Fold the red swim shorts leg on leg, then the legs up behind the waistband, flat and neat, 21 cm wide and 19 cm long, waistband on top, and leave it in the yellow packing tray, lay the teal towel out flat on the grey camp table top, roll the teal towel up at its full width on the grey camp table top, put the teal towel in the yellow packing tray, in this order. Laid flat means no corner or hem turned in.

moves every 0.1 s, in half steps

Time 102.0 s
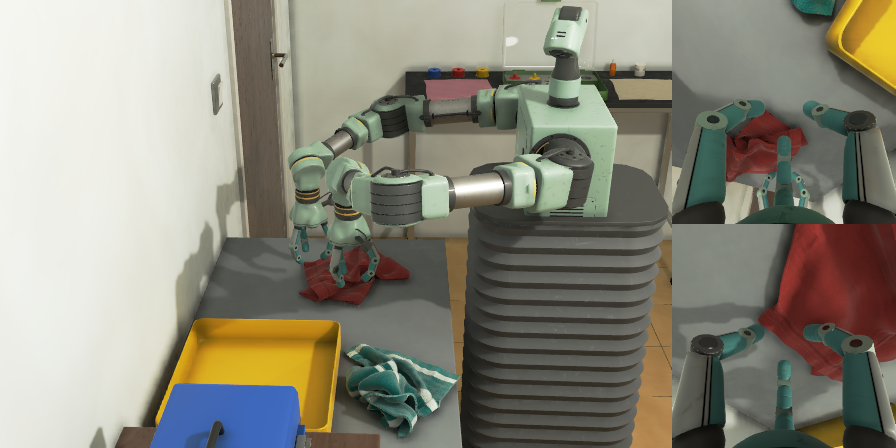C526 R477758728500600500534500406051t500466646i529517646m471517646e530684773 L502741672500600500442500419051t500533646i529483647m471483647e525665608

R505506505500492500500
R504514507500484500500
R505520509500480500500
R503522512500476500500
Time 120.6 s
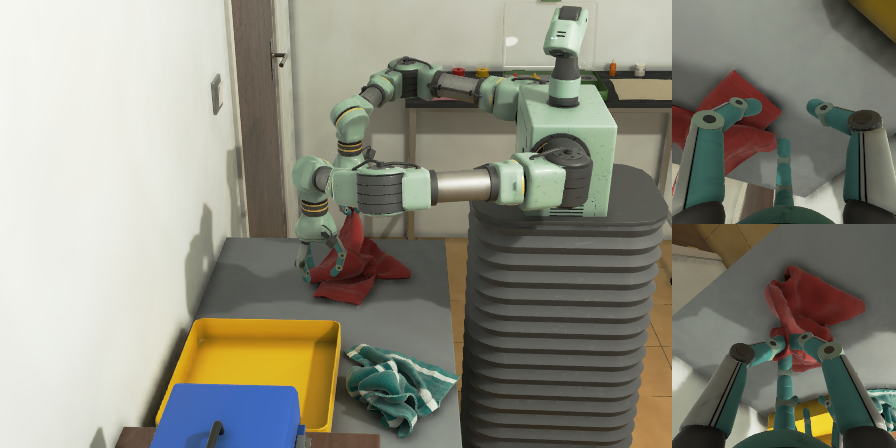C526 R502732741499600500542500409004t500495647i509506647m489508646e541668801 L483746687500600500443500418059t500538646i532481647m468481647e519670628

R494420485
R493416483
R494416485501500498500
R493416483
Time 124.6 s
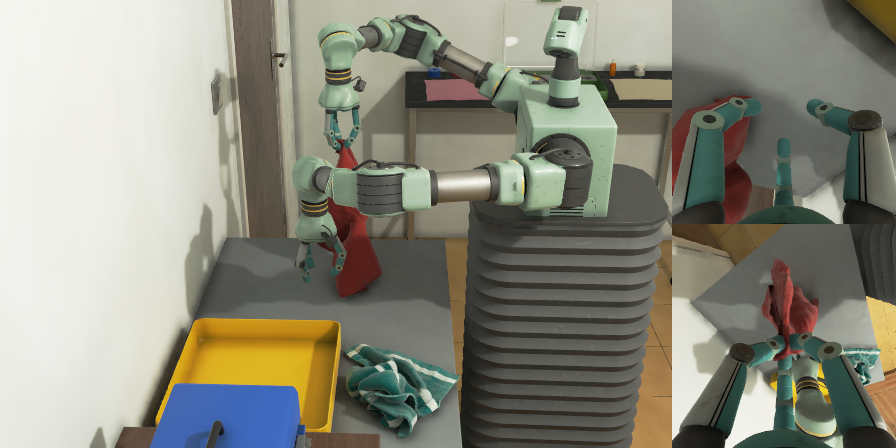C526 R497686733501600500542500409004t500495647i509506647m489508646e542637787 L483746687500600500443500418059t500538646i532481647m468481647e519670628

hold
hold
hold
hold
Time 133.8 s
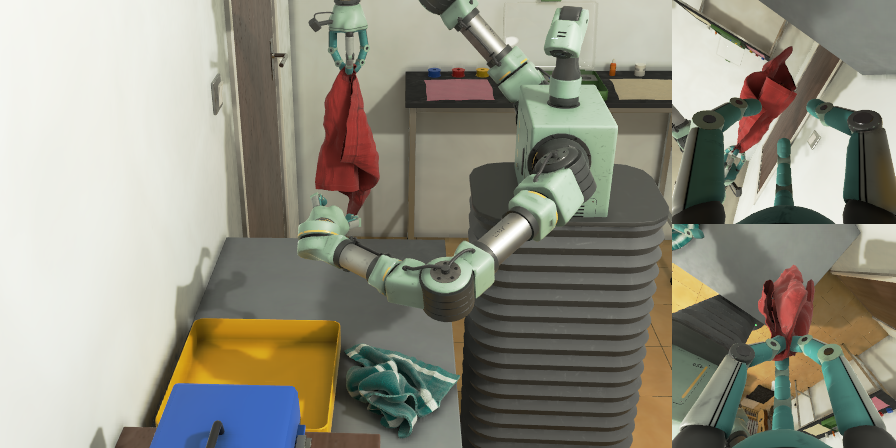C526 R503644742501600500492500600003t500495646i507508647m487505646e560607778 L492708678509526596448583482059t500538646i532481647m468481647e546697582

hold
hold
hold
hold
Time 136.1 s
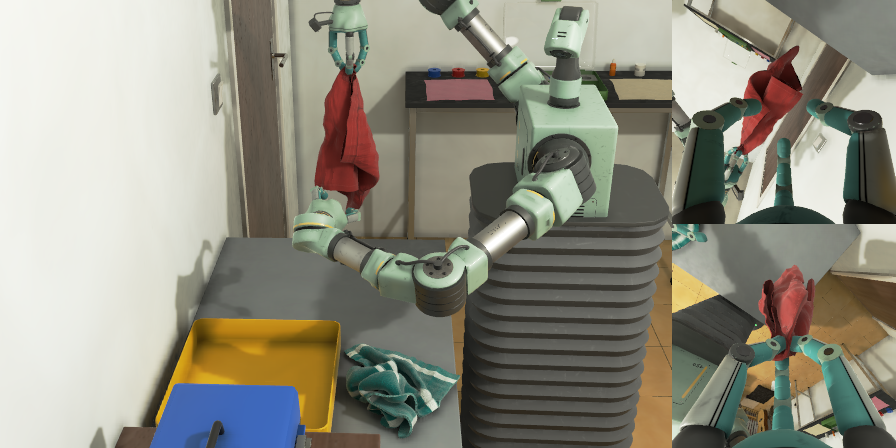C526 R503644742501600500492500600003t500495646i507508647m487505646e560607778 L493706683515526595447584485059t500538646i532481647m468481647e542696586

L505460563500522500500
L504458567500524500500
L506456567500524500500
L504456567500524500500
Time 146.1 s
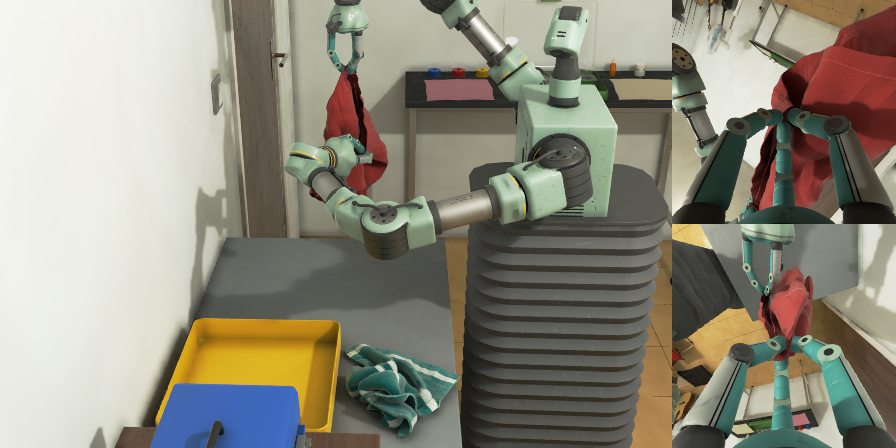C526 R503644743500600500440500580003t500496646i506509647m486504646e560607778 L510692730552526582446584508005t500513646i508495647m491495647e521690626

Lt500495500i495503500m505503500
Lt500495500i495503500m505503500
Lt500495500i494503499m506503499
Lt500494499i493503498m507503498
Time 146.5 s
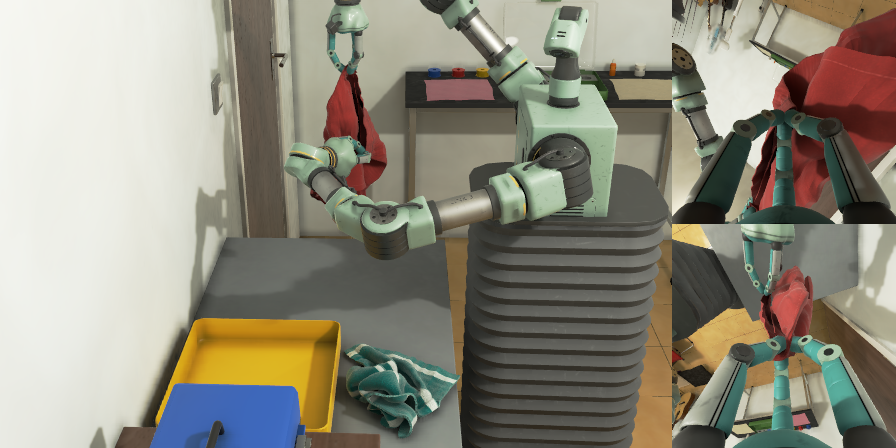C526 R503644743500600500440500580003t500496646i506509647m486504646e560607778 L510692730552526582446584508000t500509648i506497649m493497649e521690626

Lt500493499
Lt500492499
Lt500496498
Lt500485491i479513486m521512486
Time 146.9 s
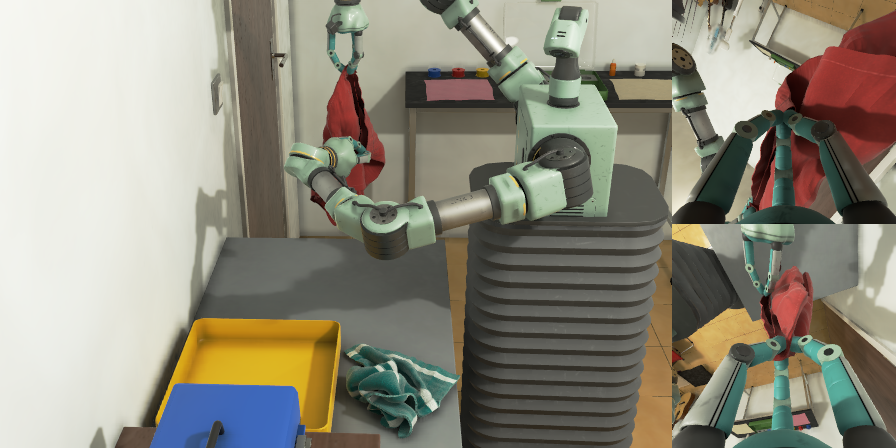C526 R503644743500600500440500580003t500496646i506509647m486504646e560607778 L510692730552526582446584508000t500507649i506496650m494496650e521690626

Lt500475482i467520472m533520472
Lt500468476i460523460m540524460
Lt500469477
Lm539523461
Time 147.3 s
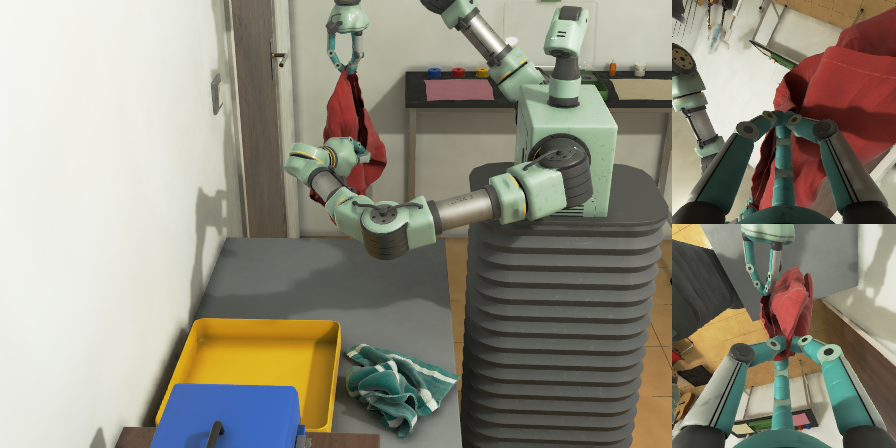C526 R503644743500600500440500580003t500496646i506509647m486504646e560607778 L510692730552526582446584508000t500505647i505497649m495497649e521690626

hold
hold
hold
hold
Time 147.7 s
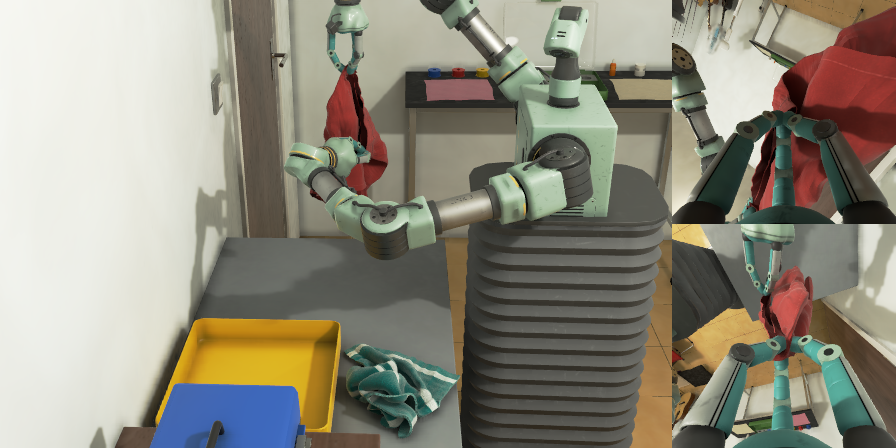C526 R503644743500600500440500580003t500496646i506509647m486504646e560607778 L510692730552526582446584508000t500505647i505497649m495497649e521690626

hold
hold
hold
hold
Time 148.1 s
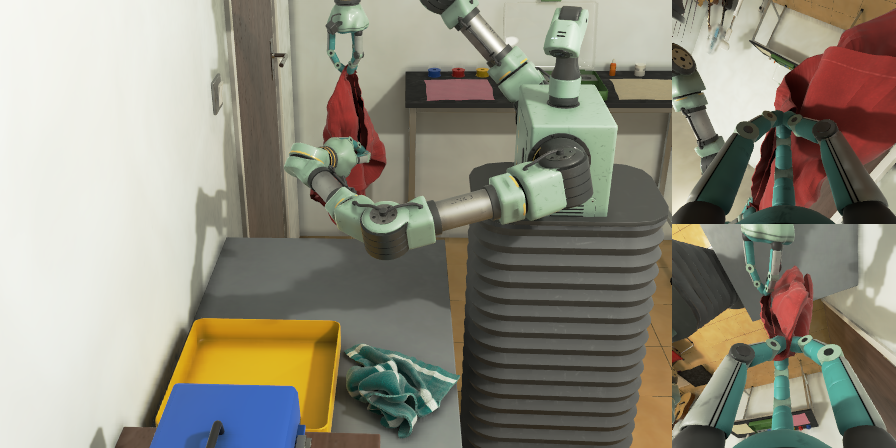C526 R503644743500600500440500580003t500496646i506509647m486504646e560607778 L510692730552526582446584508000t500505647i505497649m495497649e521690626

hold
hold
hold
hold
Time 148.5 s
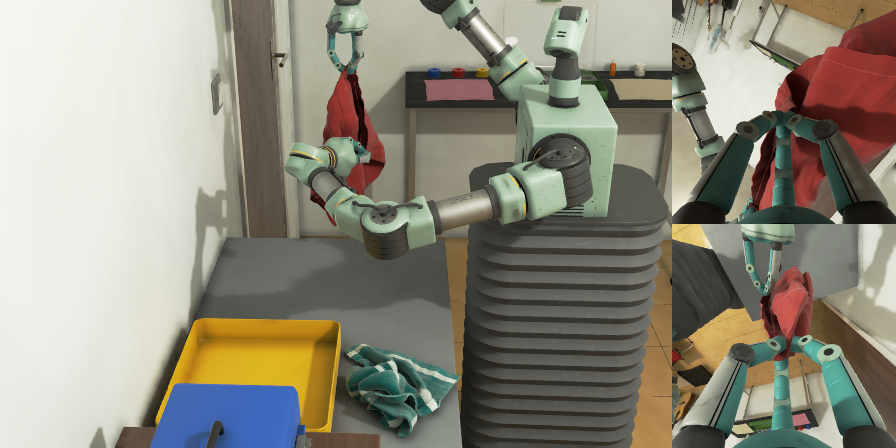C526 R503644743500600500440500580003t500496646i506509647m486504646e560607778 L510692730552526582446584508000t500505647i505497649m495497649e521690626

hold
hold
hold
hold
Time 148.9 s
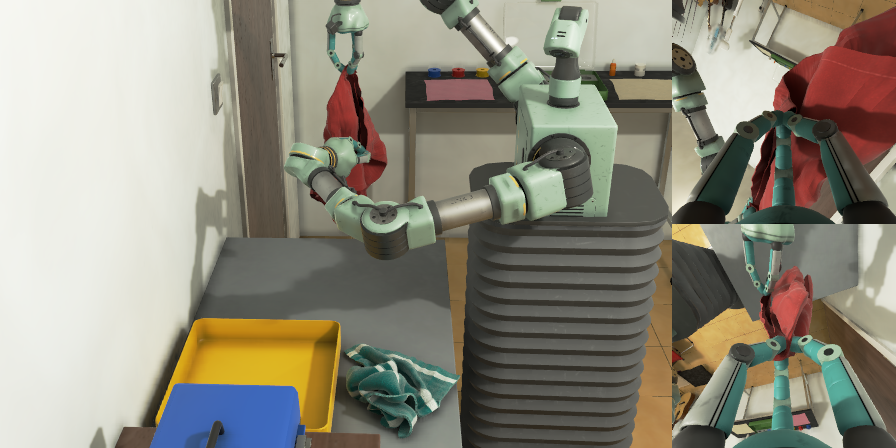C526 R503644743500600500440500580003t500496646i506509647m486504646e560607778 L510692730552526582446584508000t500505647i505497649m495497649e521690626

hold
hold
hold
hold
hold
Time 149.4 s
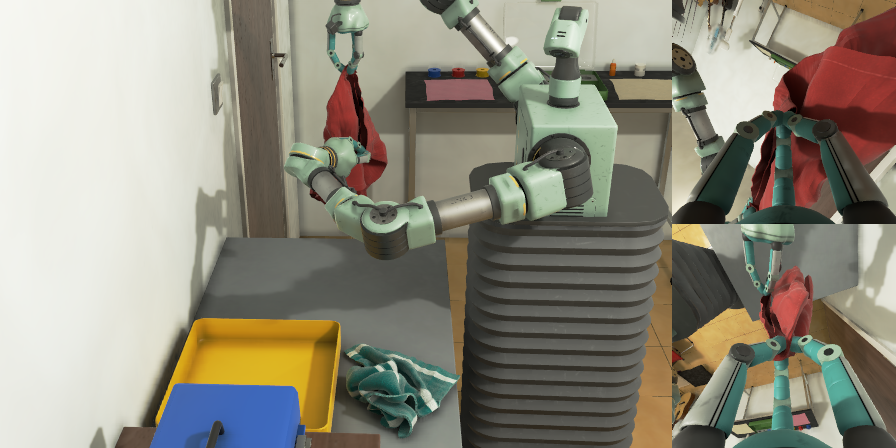C526 R503644743500600500440500580003t500496646i506509647m486504646e560607778 L510692730552526582446584508000t500505647i505497649m495497649e521690626

hold
hold
hold
hold
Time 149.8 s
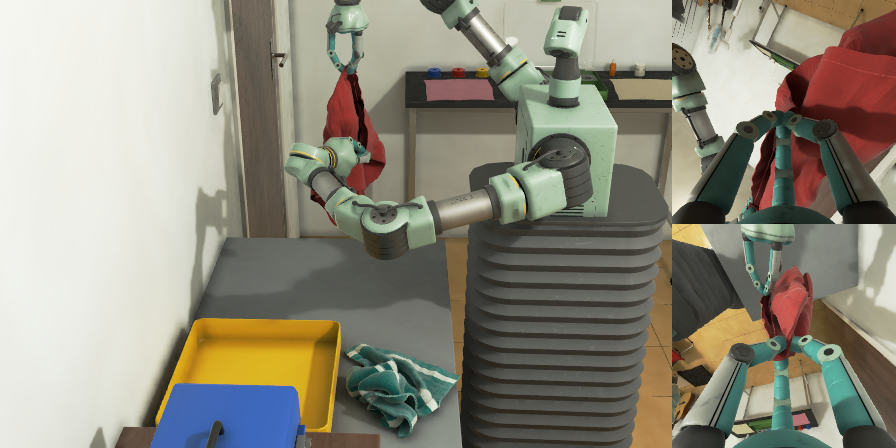C526 R503644743500600500440500580003t500496646i506509647m486504646e560607778 L510692730552526582446584508000t500505647i505497649m495497649e521690626

hold
hold
L504496499i462523462m538522463
L506496498t500479485i470518472m530518472
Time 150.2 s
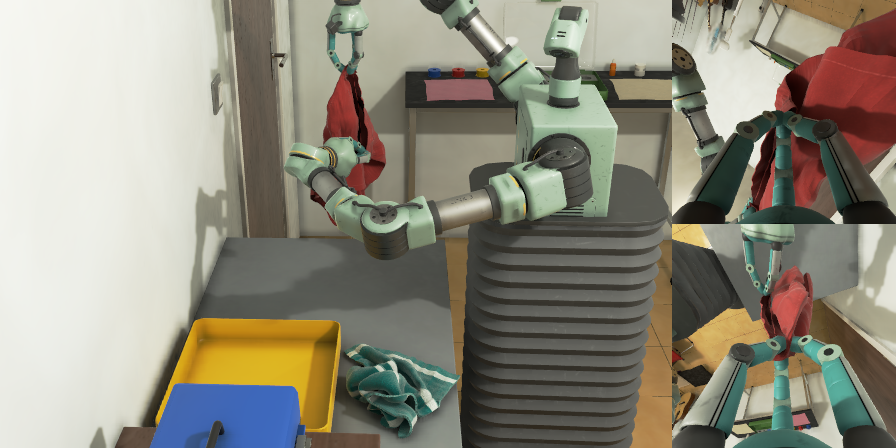C526 R503644743500600500440500580003t500496646i506509647m486504646e560607778 L510692730552526582446584508000t500505647i505497649m495497649e521690626

L507496496501500502500t500503496i496503491m505503491
L509498495t500524500i520489498m481490497
L509498495t500527501i523486499m477486499
L509498495t500522501
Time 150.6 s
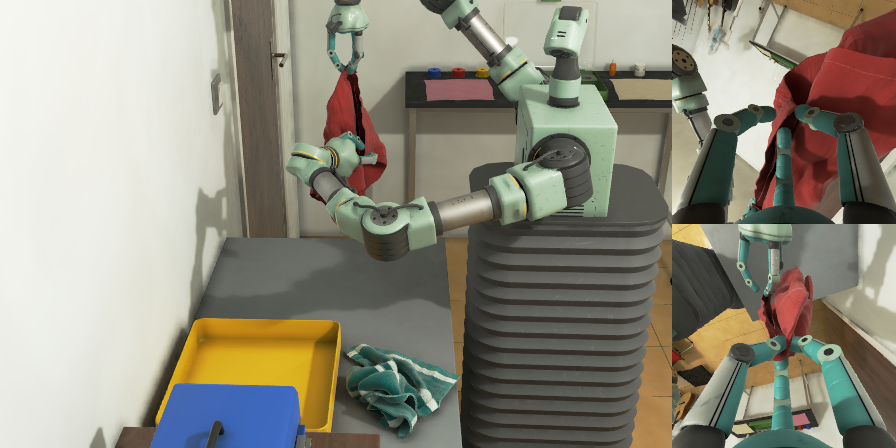C526 R503644742500600500440500580003t500496646i506509647m486504646e560607778 L511692729552526582446584508034t500528647i521488647m480488646e521690625

L509498495t500510500m487492501
hold
hold
hold
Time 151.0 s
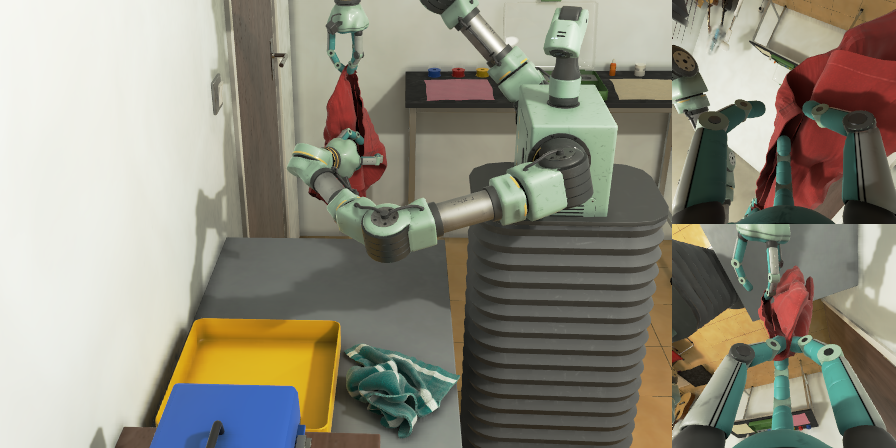C526 R503644742500600500440500580003t500496646i506509647m486504646e560607778 L511692729551526582446584508050t500533647i528483647m471483646e522690624

hold
hold
hold
hold
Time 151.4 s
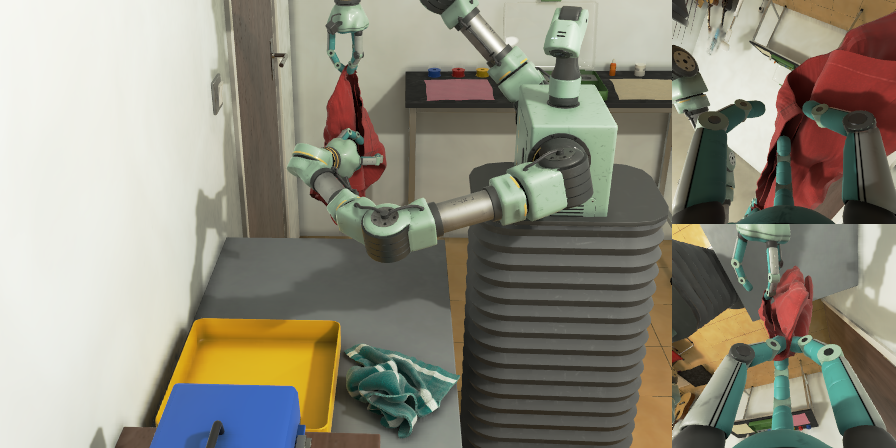C526 R503644743500600500440500580003t500496646i506509647m486504646e560607778 L511692729551526582446584508050t500533647i528483647m471483646e522690624

hold
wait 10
L499496498t500506500i506497500m495497500
L496494495
L490492492
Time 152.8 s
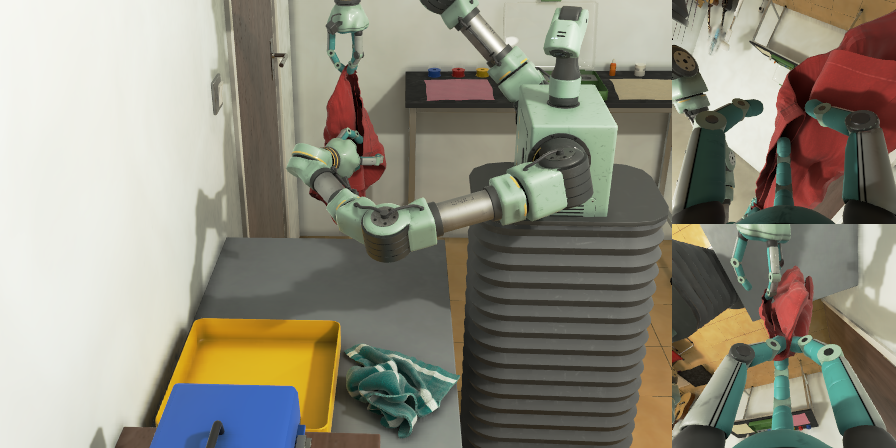C526 R503644743500600500440500580003t500496646i506509647m486504646e560607778 L511692728552526582446584508058t500537647i532482647m468481646e522690624

L485492490
L480492489
L480492487
L480490487
